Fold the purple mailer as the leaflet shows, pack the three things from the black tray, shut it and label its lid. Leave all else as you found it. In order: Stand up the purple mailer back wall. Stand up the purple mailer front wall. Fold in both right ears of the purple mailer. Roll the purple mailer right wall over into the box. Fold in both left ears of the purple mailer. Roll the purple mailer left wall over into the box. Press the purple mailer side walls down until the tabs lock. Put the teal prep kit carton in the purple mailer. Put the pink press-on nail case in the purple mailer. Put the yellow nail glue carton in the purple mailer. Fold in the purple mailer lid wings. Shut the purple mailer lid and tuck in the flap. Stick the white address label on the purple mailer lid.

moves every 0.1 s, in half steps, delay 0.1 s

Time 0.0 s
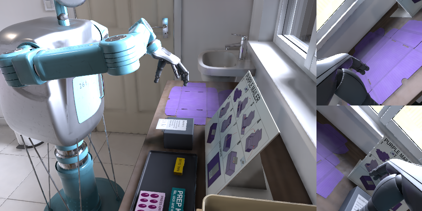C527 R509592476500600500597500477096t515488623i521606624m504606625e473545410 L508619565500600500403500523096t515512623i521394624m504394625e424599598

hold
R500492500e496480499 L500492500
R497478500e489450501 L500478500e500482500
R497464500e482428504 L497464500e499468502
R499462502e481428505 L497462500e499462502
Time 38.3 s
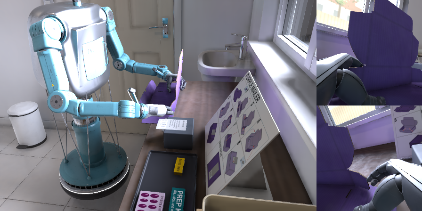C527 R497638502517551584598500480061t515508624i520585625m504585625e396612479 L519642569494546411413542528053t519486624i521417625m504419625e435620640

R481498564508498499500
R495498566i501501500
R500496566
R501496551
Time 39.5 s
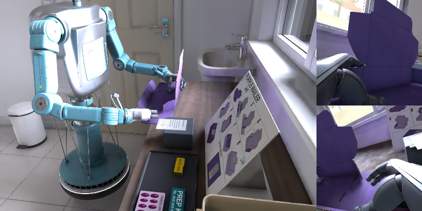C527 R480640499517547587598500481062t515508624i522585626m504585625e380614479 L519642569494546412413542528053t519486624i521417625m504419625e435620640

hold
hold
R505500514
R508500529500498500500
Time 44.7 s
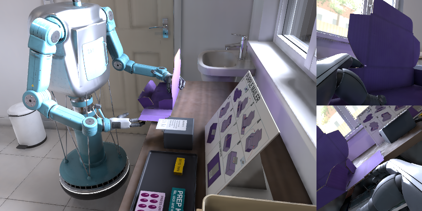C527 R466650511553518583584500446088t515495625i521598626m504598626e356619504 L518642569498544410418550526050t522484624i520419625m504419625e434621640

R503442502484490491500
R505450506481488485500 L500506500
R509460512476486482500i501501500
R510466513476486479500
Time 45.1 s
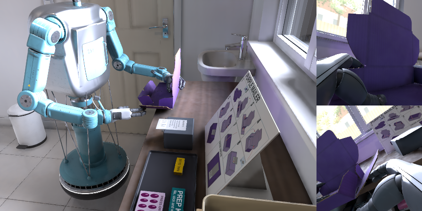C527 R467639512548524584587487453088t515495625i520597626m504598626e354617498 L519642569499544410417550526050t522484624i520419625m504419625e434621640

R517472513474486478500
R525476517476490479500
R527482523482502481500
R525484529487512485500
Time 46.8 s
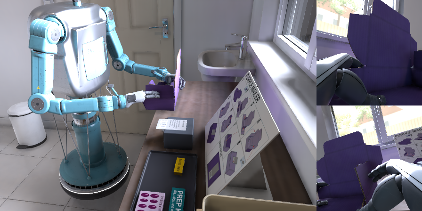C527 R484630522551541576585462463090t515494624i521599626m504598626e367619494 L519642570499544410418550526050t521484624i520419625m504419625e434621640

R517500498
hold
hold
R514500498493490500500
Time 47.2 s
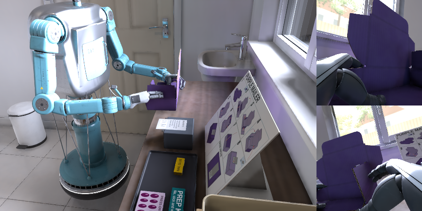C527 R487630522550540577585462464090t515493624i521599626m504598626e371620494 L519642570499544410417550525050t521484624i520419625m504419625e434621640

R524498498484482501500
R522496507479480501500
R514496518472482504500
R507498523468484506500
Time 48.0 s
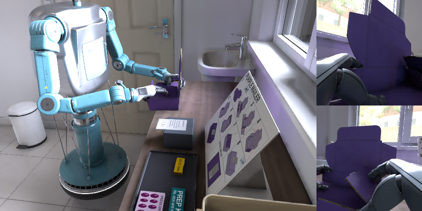C527 R491630524535566567591459492092t515493624i521599626m503601625e382616484 L519642570500544410417550525050t521484624i520418625m504419625e434621640

R502512517465494513500
R503512512466494514500
R501512511467494517500m500496500
R503514510469494521500
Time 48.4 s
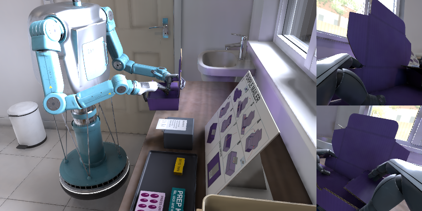C527 R492631526528583549594466505091t516494624i521599626m504602625e388617485 L519642570500544410417550525050t521484624i520418625m504419625e434621640

R503516510470496523500m500496501
R500516507481496515500
R498514503493498510500
hold
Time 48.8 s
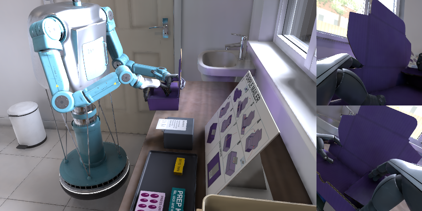C527 R492632528518593532597477513091t515494624i521599626m505602624e395616486 L519642570499544410417551525050t521484624i520418625m504419625e434621640

hold
hold
hold
hold
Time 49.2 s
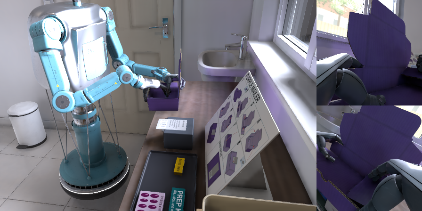C527 R492633528516593532597479513091t516494624i521599626m505601625e396615486 L519642570499544410417551525050t521484624i520418625m504419625e434621640

R497506490495486504500t500503500i500499500m499496500
R495506484490470503500t500507502i500496501m499494501
R492508481488464503500t499506501
R489506484487464500500t499505501
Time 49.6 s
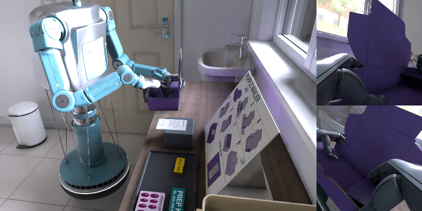C527 R491633526513595530595480524088t516496625i521597626m505600625e397613482 L519642570499544410418551525050t521484624i520418625m504419625e434621640

R488506483486464499500t499504500i500498500
R489504484484464498500t499504500i500498500m500496500
R498504486484464498500t500504500i500498500m500495500
R507504490484466498500t500504500i500497500m500494500
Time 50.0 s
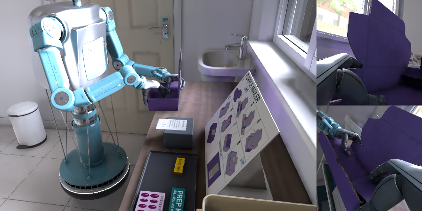C527 R489633523507597522585482550079t515502626i521593626m504599625e401608475 L519642569499544410418551526050t521484624i520418625m504419625e434621640

R520504493482474497500t500505500i500496500m500494500
R527504498484480495500t500506500i500495500m500494500
R524504501489488494500t500507500i500495500m499494500
R515504504495494496500t500508499i500494500m499494500
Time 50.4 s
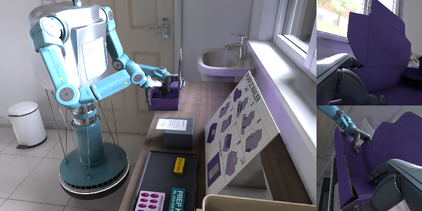C527 R492634521507599512572487568068t515508626i521589626m505594625e408604473 L519642569499544410418551526050t521484624i520418625m504419625e434621640

R509504504497496498500t500508499i500494500m499493500
R509504504497496498500t500508498i500493499m499493500
R509502504497494498500t500500499i500499499m499496500
R511502506496490499500t500494500i500504500m499499501
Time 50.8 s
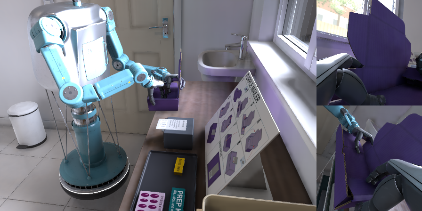C527 R495634522509599509568487572054t515516625i521582626m505587625e410603474 L519642569499544410418550526050t521484624i520418625m504419625e434621640

R512504507490480500500t501503499i500497499m499492500
R511508506487472500500
R510510503487466500500
R509510502490464500500t500504500i500498500
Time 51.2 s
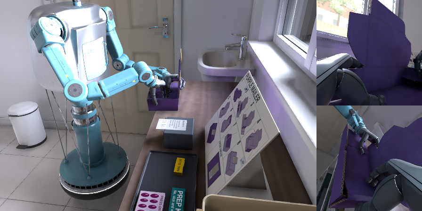C527 R497635523509600504557491581051t515515624i521579625m504582625e416601475 L519642569499544410418550526050t521484624i520418625m504419625e434621640

R507510500491462498500
R504510498493462500500
R505512496495464504500
R508512496498466506500
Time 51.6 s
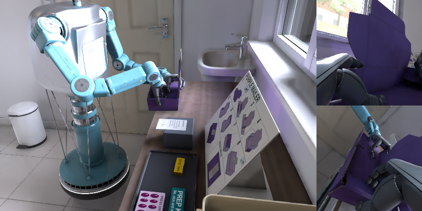C527 R499637523509600500533497594045t515518624i521577625m504579625e422597477 L519642569499544410418550526050t521484624i520418625m504419625e434621640

R510514493506468509500
R509514492512472514500t500504500i500496500m500495500
R506508492510482510500
R502504494
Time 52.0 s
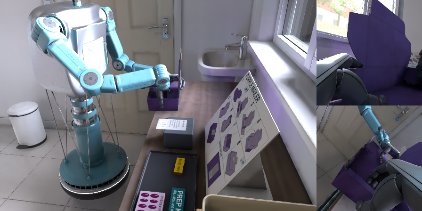C527 R500639522502600506510494599043t515519624i521577625m504578625e431592482 L519642569499544410418550526050t521484624i520418625m504419625e434621640

R500500493t500503500i500495500m500496500
R500498493t500503500
R500498493i500495500m500496500
R500498493t500503499i500495499m500496499
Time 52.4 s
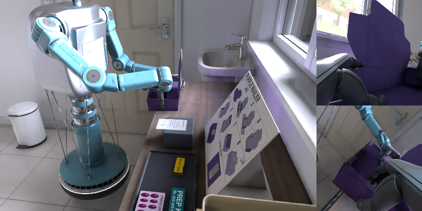C527 R500639521500600508507492599036t516524624i521574625m504574625e433591483 L518642569499544410418551526050t521484624i520418625m504419625e434621640

Rt500503499i500494499m500495499
hold
hold
Rt500501500
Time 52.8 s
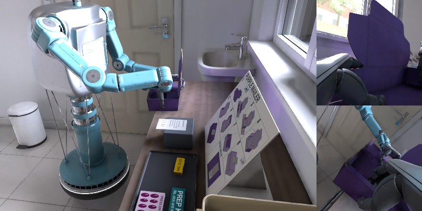C527 R500639520500600507507492599030t516527623i521571625m504571625e432591483 L518642569499544410418551526050t521484624i520418625m504419625e434621640

Rt500502500m500497500
R501498498i500496500
R501494498
Rt500503499i500495499m500496499
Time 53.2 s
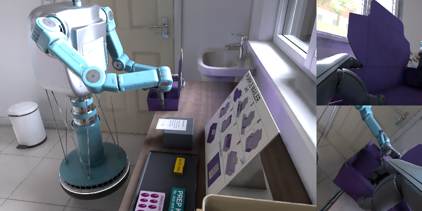C527 R500639520500600507507493599028t516527623i521570625m504570625e432591483 L518642569499544410418551526050t521484624i520418625m504419625e434621640

Rt500505499i500495499m500496499
Rt500506499i500494499m501496499
Rt500507499
Rt500508498i500494498m500496499
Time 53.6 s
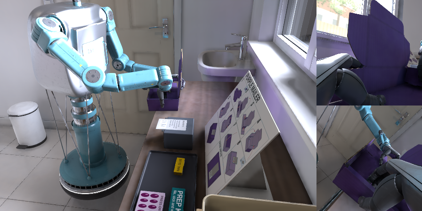C527 R500638520500600507507493599024t516529623i521568625m504568625e432591483 L518642569499544410418551526050t521484624i520418625m504419625e434621640

Rt500509498i500493498m500495499
Rt500510497i500493498
Rt501511497
Rt501512497i499494499m500496499
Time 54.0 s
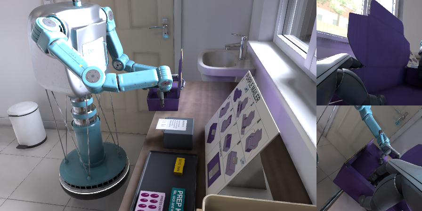C527 R500639520500600507507493599019t516531623i521564624m504565624e432590482 L518642569499544410418551526050t521484624i520418625m504419625e434621640

Rt501512497i499493499
Rt501513496i499493498m500496499
Rt501515496i500492498m500495499
R500498503t502516495i500492498
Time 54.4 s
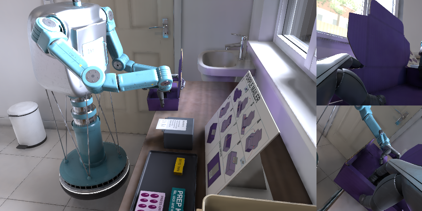C527 R500639520500600507507493599014t516533623i521562624m504562624e432590482 L519642569499544410418550526050t521484624i520419625m504419625e434621640

R500494503t502516495i500492498m500496499
R500494503t502518494i500490497m500495499
Rt502519493m500494498
Rt502520492i499489496m500494498
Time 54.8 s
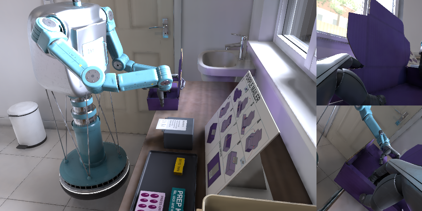C527 R500638520500600507507493600011t516534623i521560624m504561624e432590482 L519642570499544410418550526050t521484624i520419625m504419625e434621640

Rt502522492i499488496m500493498
Rt502522491i499488496
Rt502523491i500488496
Rt502523490i500488495m501494498 Lt494502500i501502500m500501500
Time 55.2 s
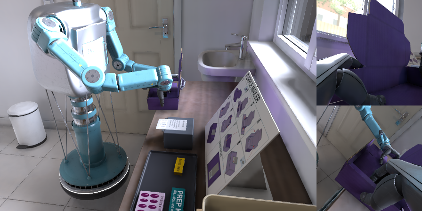C527 R500638519500600507507493600004t516537623i521556624m504557624e432590482 L519642570499544410418550526050t521484624i520419625m504419625e434621640

R501502506t502525489i499487495m501493497
R501508506t503526488i499486494
R502512504t503527488m500493497
R502512504t503528487i499486494
R499518504t503528486i498485493
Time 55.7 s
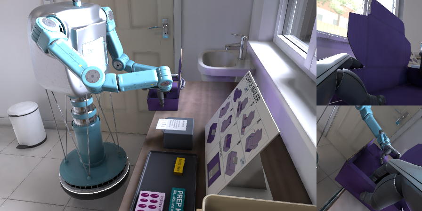C527 R500639520501600507507493599004t517538623i522556624m505556624e432591482 L519642570499544410418550526049t520484624i521419625m504420625e434621640

R499522504t503529486i498484493m500492497
R500522503i499482492m500491496
hold
hold
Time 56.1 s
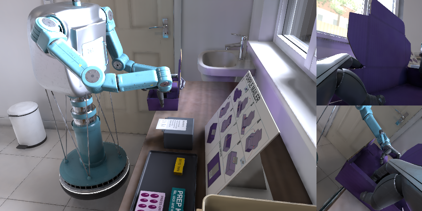C527 R500639520501600508507492599003t517538623i521556624m504556624e432591483 L518642570499544410418551526049t520483624i521419625m504420625e434621640

R499514504 L506506495501506498500
R499508504 L515508494501510498500
R498508506499504502500 L523508493501514498500
R498508509499508502500 L525506494503514500500
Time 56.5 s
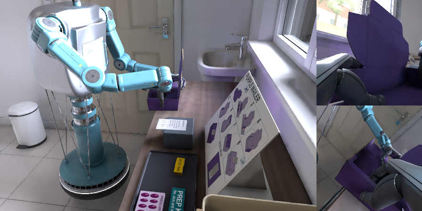C527 R500639520501600507507493599003t517538623i522556624m504556624e432591483 L520642569495544410419551529049t521484624i521420625m504420625e437620639

R497508510502512501500 L522506494503512500500
R496508509502514501500 L519506495501510498500
R496508509500514500500 L511506496501508498500
R496508509500512500500
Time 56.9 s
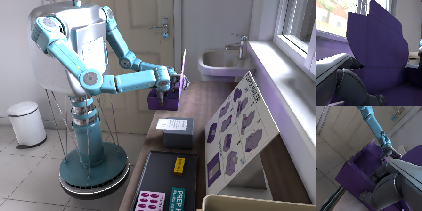C527 R500639521501600507516493598003t517538623i522556624m503556624e430593481 L524642568488544411422551536049t520484624i521420625m504420625e446617638

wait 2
R498508506
hold
Rt502522491i498487495m501493497
Rt501508497i499496498m500498499
Rt500499500i500501500m500501500
Rt500499500
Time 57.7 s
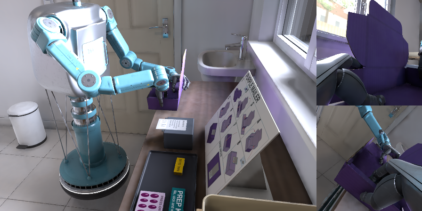C527 R500639521502600507520493598004t516537623i521555624m504556624e428594481 L524641568487544411422551537048t520484624i521420625m504420625e447617637

Rt500499500i501502500m500502500
Rt501500499i501503500m500503500
Rt501496499i500507500m500507500
Rt500489500i500513501m500512501
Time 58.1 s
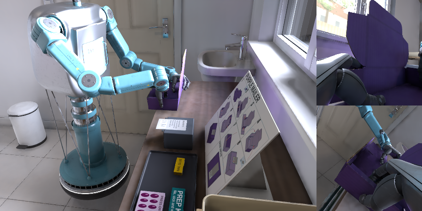C527 R499640522502600507520493598010t515533624i522557624m504558624e428594481 L524642568487544411422551537048t520484624i521420625m504420625e447617637

Rt500486501i499512501m500512501
Rt499491501
Rt499497500
Rt500501500i500502500
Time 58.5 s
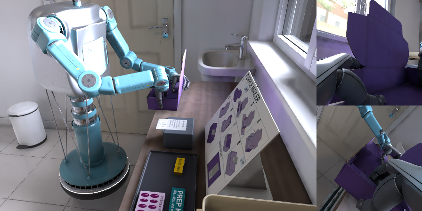C527 R499640522502600507520493598036t516520624i522571625m503571625e428594481 L524642568487544411422551537048t520484624i521420625m504420625e447617637

R500500500499500502500t500499500i500503500m501502500
R502500501489500501500t500495500i500507500m501506500
R505498504479498504500t500497500i500503500m500503500
R505496506474498505500t500493500i500507500m500507500
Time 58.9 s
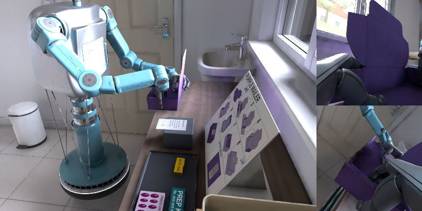C527 R499640522501600502520498598043t515518624i522576625m504576625e429594481 L524642568487544411422551537048t520484624i521420625m504420625e447617637

R506496509474498505500t500497500i500502500m500502500
R504496511475498503500t500493500i500507500m500507500
R503496512476498505500t500498500i500502500m500502500
R503494515479498504500t500493500i500507500m500507500
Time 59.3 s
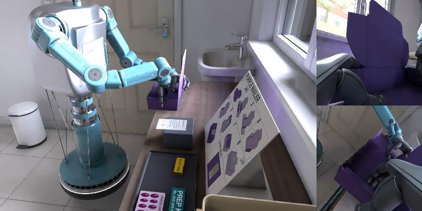C527 R500639523497599483518517597054t515513624i522581625m504581625e433590484 L524642568487544411422551537048t520484624i521420625m504420625e447617637

R503496515479498504500t500498500i500501500m500502500
R505504514485498503500t500493500i500506500m500506500
R503512510492498501500t500490500i500510500m500510500
R502518504497500500500t500487500i499513500m500513500
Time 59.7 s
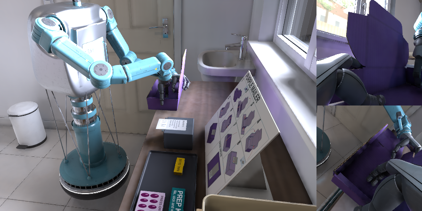C527 R501639526494595471516530594065t515507624i522586625m504587625e438587489 L524642568487544411422551537048t520484624i521420625m504420625e447617637

R499524502m500509500
R500518500i500504500
Ri500505500m500505500
Ri500507499m500506500
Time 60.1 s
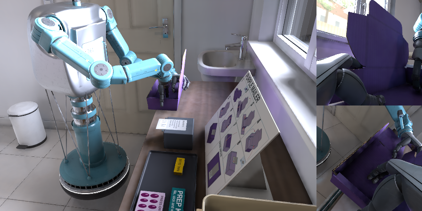C527 R501640526495596471516529594083t515496624i522593626m504594625e438588490 L524641568487544411422551537048t520483624i521420625m504420625e447617637

Ri499508499m500506500
Ri499509498m500506500 L503504500
Ri499510498m500506500 L504488501t495503500i500499500m500499500
Ri499511498m500507500 L508470506502498501500t495504500i500498500
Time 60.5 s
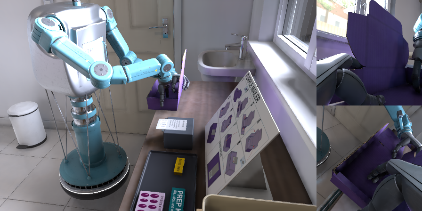C527 R501640526495596472516529594084t515495624i522593626m504595625e438588490 L524641568487544411422551537048t519484624i521420625m504420625e447617637

L507472518503494512500t498506500i500496500m500496500
Ri498512497 L503486535505490524500t500503500i500498500m500498500
Ri498512497m499507500 L499498557507486530500t500505500i500495500m500496500
Ri498512496 L495504572508482536500i500497500
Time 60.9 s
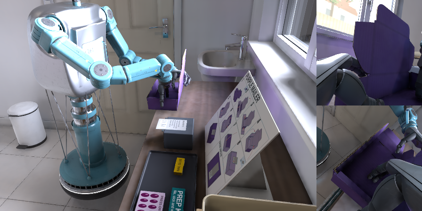C527 R501640526495596472516528594086t515495624i521596626m504597625e438588489 L525637574486545412415540534057t515489624i521417625m504417625e446616643

L493506575508482539500e476482577
Ri499510497 L497506573506482538500e483476575
L499508570506482538500
Ri500504500m500507501 L501508564508482536500
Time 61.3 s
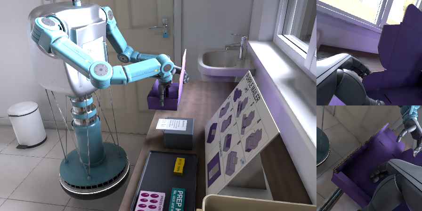C527 R501640526495596472516528594089t515495624i520602624m504597625e438588489 L524638589485546413404514524062t515492624i521414625m504415625e441613659

L501504541505490524500i500501500
Ri500503500
Ri501502499m500508500
Ri501502499m499508500
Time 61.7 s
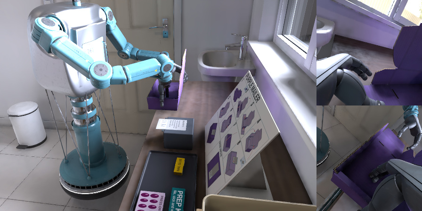C527 R501640526495596472517528595089t515496624i520601625m504597625e438588489 L523638596484547413402499518062t515492624i521415625m504415625e440609667

Ri501501499
Ri501500500
Ri501499500m499509500 L503502500
L504504498
Ri501498501
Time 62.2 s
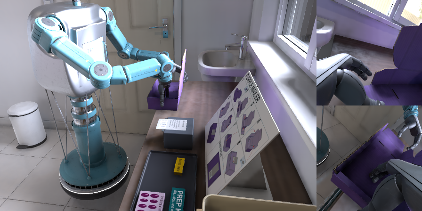C527 R501640526496596472517528594088t515496624i521601625m505596625e438588489 L524638596484547413402500518062t515492624i521415625m504415625e440609667

Rm498510500
Ri501497501
Rm498511499
Ri501496500 L499500494
L494498485
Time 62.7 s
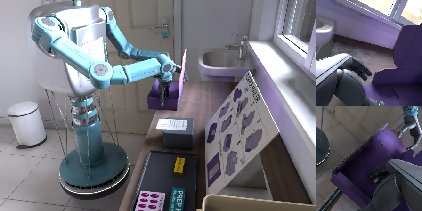C527 R501640526496596472517528595088t515496624i521600625m504597625e438588489 L524639596484547413402500518062t515492624i521415625m504415625e441609666

Ri501495501 L479498479
R497516498i501496501m499511500 L457498480
Ri501496501 L447498474
Rm499511500 L447498454
